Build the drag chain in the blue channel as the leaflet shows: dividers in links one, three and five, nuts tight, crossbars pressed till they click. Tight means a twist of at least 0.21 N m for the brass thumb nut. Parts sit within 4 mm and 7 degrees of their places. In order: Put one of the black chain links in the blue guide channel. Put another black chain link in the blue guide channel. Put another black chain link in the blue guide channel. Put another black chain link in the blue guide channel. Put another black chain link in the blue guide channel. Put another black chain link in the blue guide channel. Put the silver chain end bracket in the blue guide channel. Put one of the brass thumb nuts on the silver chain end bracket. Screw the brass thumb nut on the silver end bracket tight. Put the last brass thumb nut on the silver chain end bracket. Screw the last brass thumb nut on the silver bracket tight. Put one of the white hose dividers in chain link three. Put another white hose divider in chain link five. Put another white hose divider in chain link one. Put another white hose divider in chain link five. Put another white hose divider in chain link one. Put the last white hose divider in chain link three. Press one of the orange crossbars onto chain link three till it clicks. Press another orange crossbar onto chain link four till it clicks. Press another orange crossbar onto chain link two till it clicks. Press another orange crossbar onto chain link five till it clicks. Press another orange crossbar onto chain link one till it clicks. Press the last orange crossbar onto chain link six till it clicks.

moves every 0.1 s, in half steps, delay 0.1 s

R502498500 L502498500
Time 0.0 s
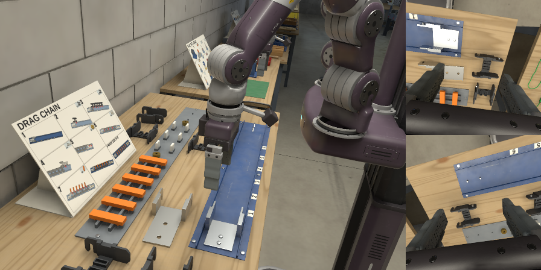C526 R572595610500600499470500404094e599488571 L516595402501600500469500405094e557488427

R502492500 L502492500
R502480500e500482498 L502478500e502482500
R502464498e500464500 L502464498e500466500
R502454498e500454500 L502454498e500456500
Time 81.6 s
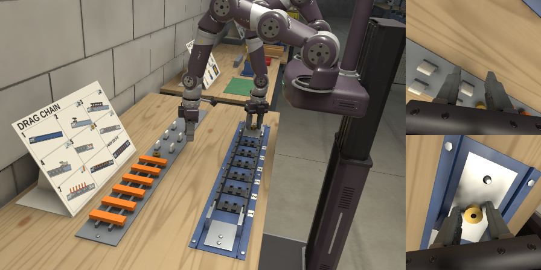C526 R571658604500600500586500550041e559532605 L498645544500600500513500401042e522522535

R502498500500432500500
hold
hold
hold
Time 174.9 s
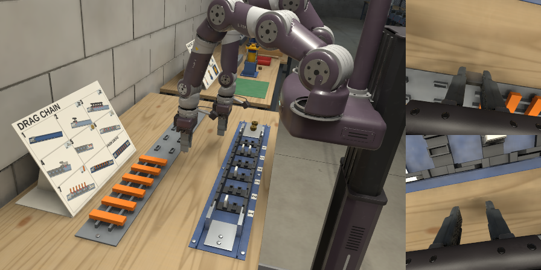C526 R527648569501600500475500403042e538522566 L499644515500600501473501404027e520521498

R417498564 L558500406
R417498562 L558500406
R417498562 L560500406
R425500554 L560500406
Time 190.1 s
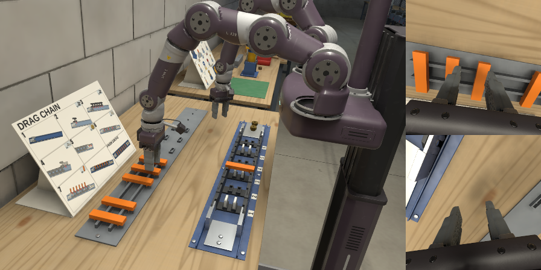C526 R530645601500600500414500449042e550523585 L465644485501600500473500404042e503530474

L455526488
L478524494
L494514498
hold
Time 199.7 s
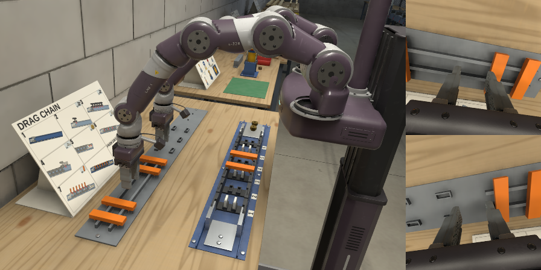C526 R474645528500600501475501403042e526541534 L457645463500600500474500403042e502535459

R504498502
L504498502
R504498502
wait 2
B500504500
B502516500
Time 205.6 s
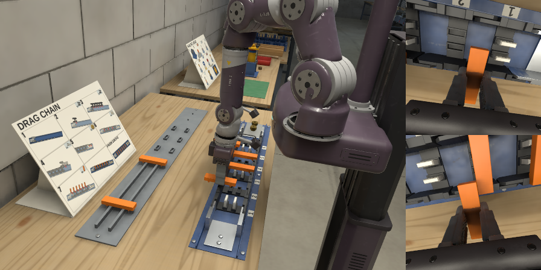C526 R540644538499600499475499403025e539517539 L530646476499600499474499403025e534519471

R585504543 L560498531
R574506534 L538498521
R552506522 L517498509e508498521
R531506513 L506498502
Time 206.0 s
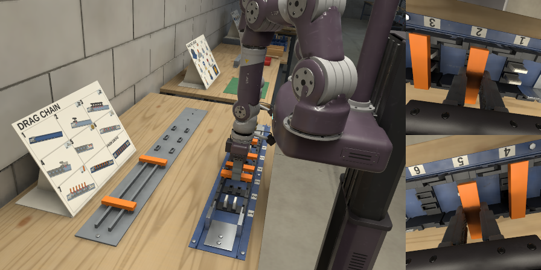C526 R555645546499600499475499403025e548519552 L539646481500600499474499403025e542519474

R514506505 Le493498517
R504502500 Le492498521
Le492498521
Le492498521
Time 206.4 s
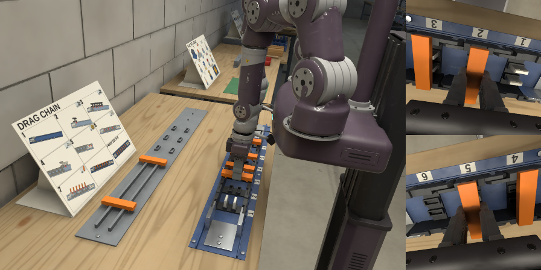C526 R556646546500600500475500403025e549520553 L539646481500600500474500403025e543519474

Le492498519
Le492498519
L500498496e492498521
R498498496 Le488498521
Le488498521
Le488498521
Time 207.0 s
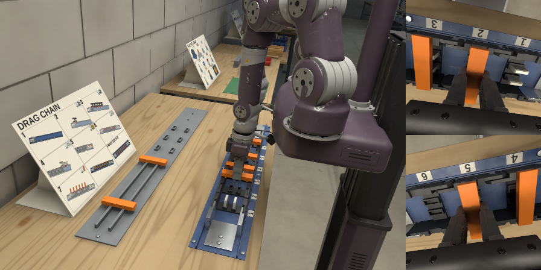C526 R556646546500600500475500403025e548520553 L539646481500600500474500403025e543519474

hold
Le490498519
L500500496
hold
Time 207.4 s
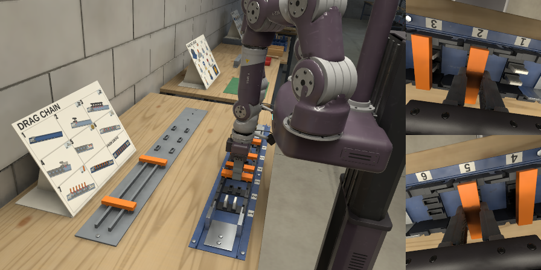C526 R556646546500600500475500403025e548520553 L539646481500600500474500403025e543519474

R500500498 L500502496
R500506498 L500506496
R500510498 L498512496
R500514498 L498514498
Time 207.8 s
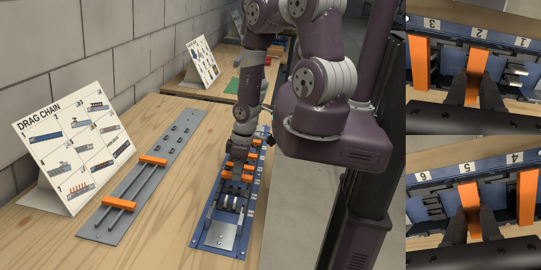C526 R556648546500600500475500403025e548521553 L538647481500600500474500403025e542521474

R500516498 L500516498
R500518498 L502518498
R500518498 L502520498
R502518496 L502520496
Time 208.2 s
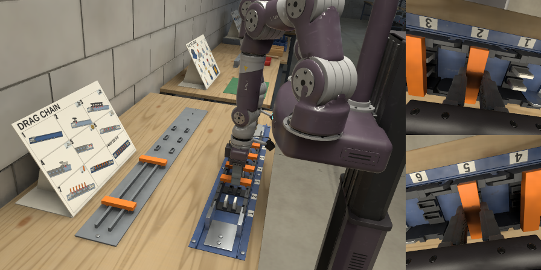C526 R556651546500600500475500403025e547525554 L538651481500600500474500403025e542524474

R502520496 L500522496
hold
R502514496 L500512496
R502502496 L500500496
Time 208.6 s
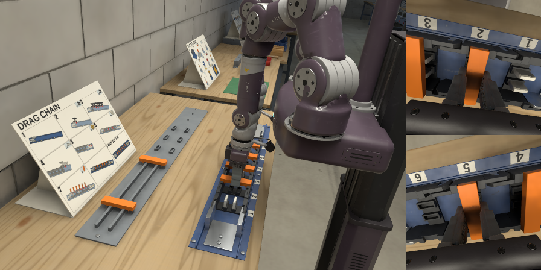C526 R556651546500600501475500403025e547525554 L538651481500600500474500403025e542525473

R502496496 L500494496
L502494496500498500500
hold
L502496496
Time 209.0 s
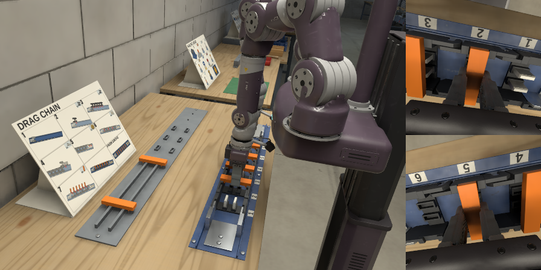C526 R556651546500600500475500403025e547525554 L538651481500600500474500403025e543525473

hold
R500496498 L500496496500500500500
R500496498500500500517 L500498496500500500517
hold
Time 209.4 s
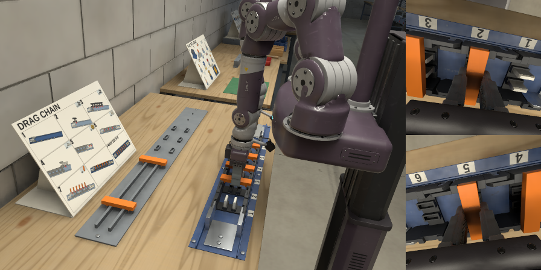C526 R556651546500600500475500403025e547525554 L538651481500600500474500403033e543524472

hold
hold
R502488498 L502488500
R502470498 L502470500
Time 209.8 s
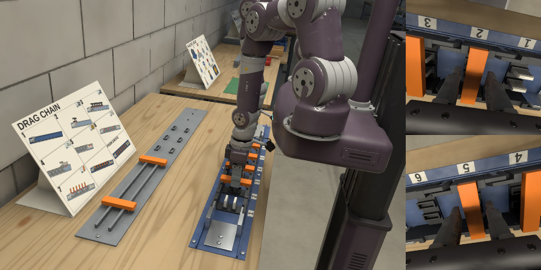C526 R556650546500600500475500403042e547524554 L538650481500600500474500403042e543523473

R485462493 L483462493500498500500
R457468483 L451468480500494500500
R430480472 L420482470500492500500
R410490467 L399492462500494500500
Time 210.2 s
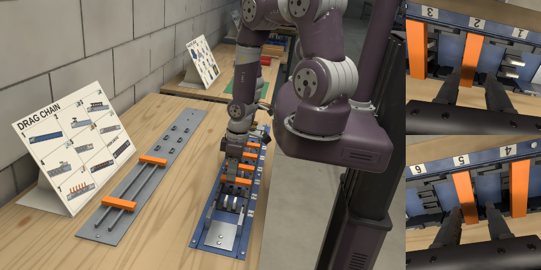C526 R548644543500600500475500403042e543517546 L529643478500600500478500403042e535517470

R403496464 L391498459
R401498464 L389500459
R406498466 L397502460
R414498469 L407502462498504504500
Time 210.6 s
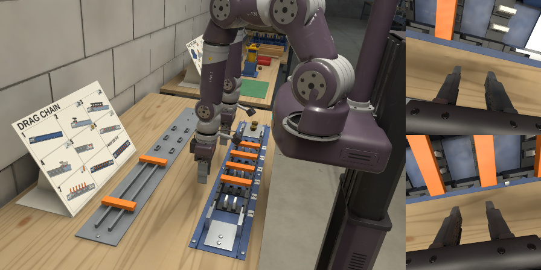C526 R527644536500600500475500403042e534517534 L506643470501600501479501402042e516517463

R420498472 L413502465498506504500
R412498469 L407502462498510502500
R404498466 L397498460500510502500
R401498462 L389498459
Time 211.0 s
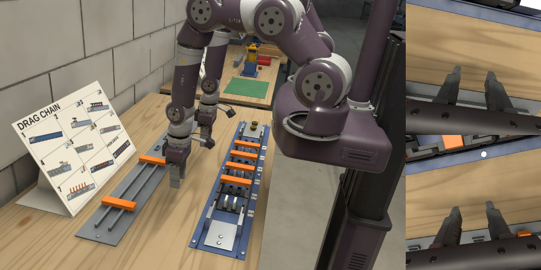C526 R509644530501600500475501403042e528519526 L486643463501600500472500404042e504519454

R403498464 L387498459500498502500
R404498466 L391500461
R402498466 L393502463
R403502464 L402510466
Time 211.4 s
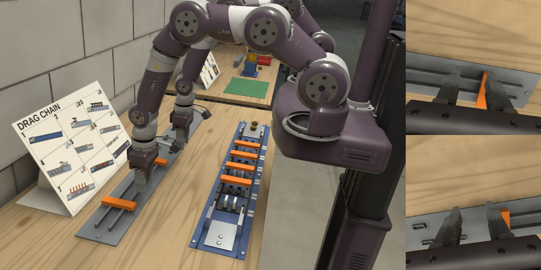C526 R487644522501600500475501403042e521525520 L463644455501600501473501404042e496526445

R406506466 L420518472
R420514472 L447526482
R435520479 L475526490
R463524487 L492516495
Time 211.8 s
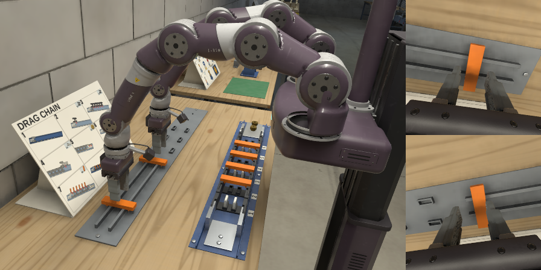C526 R470647516501600500475501403042e516537516 L450649451501600500473500404042e492536441

R484522495
R496514500
hold
hold
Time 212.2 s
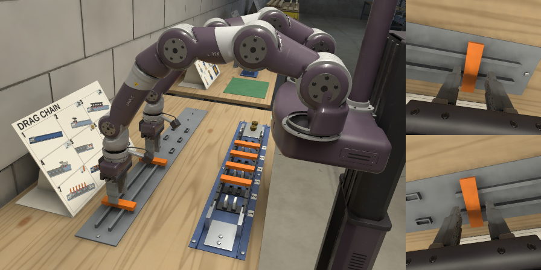C526 R467650515500600500475500403042e515541515 L450650450500600500473500404042e492537441

hold
hold
hold
R504498502 L502498502
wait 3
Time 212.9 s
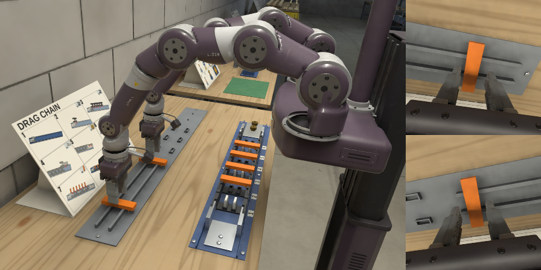C526 R467650515500600500475500403042e515541516 L450650451500600500473500404042e492537441

R502512498 L506510502500498500500
R504526498 L508524505
R504532500 L508532505
R502528500 L504528502
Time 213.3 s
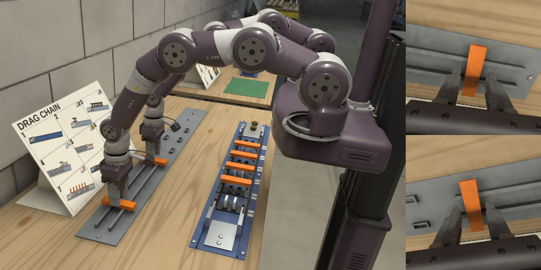C526 R468654515500600500475500403042e515546516 L451654451500600500474500403042e492541442

R502518500 L502516500
hold
hold
L504498500
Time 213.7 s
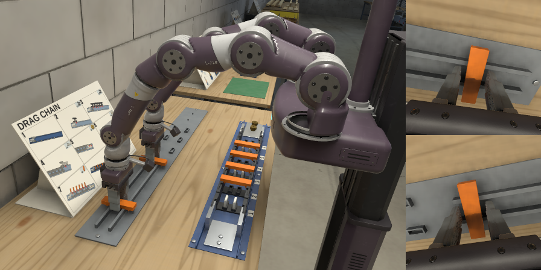C526 R467657515500600500475500403042e515548516 L451656451500600500474500403042e491543442

R504498500500500500460 L502498500500500500460
R502498500500500500460 L502498500500500500460
R502498500500500500469 L502498500500500500475
hold
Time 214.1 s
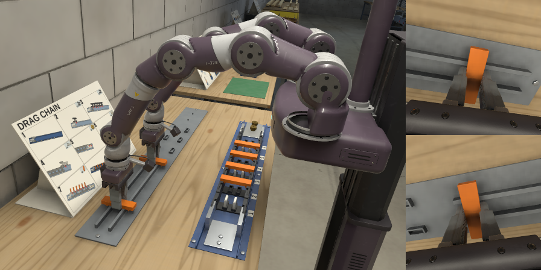C526 R468657515500600500475500403025e515548516 L451656451500600500474500403025e491543442

R502496500 L502496500
R502488500 L502488500
R504476500 L506476500
R515456507 L520462502
R531442517 L538450503
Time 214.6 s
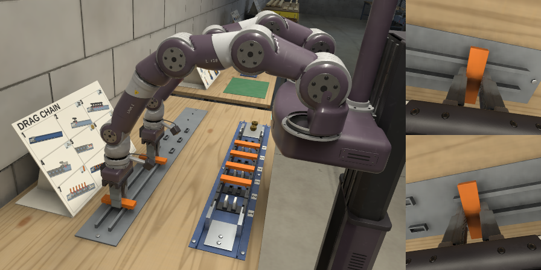C526 R468654515500600500475500403025e515542516 L451653451500600500474500403025e492538442

R558448531 L568456505
R583462545 L594470509
R596480552 L607486511
R598492554 L607494511
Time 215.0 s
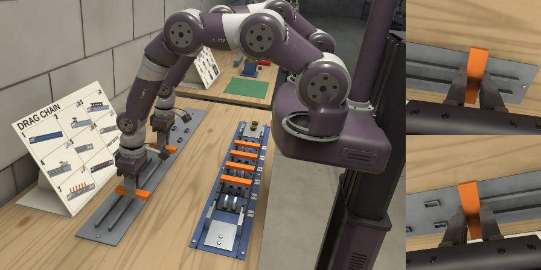C526 R481644522499600500475500403025e520527521 L466646453499600500474500403025e497525445

R598498556 L608500509
R600500556 L610500509
R600500554 L610500509
R602500554 L608498509
